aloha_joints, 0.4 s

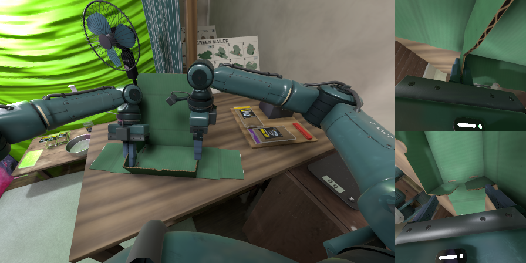R joints 84 33 -78 100 94 -100 -4, 432 -110 93, -12 5 -99, 94 -32 -13, 110. L joints 90 15 -102 65 114 -108 32, 449 112 46, -53 17 -83, -32 -95 1, 2. Torso joints 338. Base. Head -14 41. Camera 109 -21 434, 73 -19 -66, -25 -97 0
[1.579, 0.260, -1.782, 1.143, 1.981, -1.887, 0.562, 0.02, 1.470, 0.578, -1.361, 1.741, 1.647, -1.744, -0.069, 1.00, 0.338, 0.000, 0.000, 0.000, -0.251, 0.722]

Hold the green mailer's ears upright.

[1.589, 0.177, -1.873, 0.994, 2.051, -1.923, 0.480, 0.00, 1.461, 0.585, -1.405, 1.824, 1.535, -1.706, -0.013, 1.00, 0.339, 0.000, 0.000, 0.000, -0.250, 0.722]
